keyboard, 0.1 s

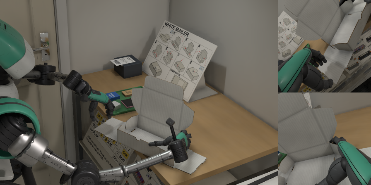R 124 962 1375, -55 51 66, 78 5 62, 96, tips 22 -36 107, 22 129 107, 4 130 108, -13 131 104, -31 125 83. L -138 944 1507, 1 100 8, -93 4 -36, 50, tips 15 -15 125, 21 -79 125, 4 -79 125, -13 -80 121, -28 -82 109. Base. Camera 1834, 1 48 88, 100 -2 0

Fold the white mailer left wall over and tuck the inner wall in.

R> x1 L> a6 f3 s2 i5 e6 j1
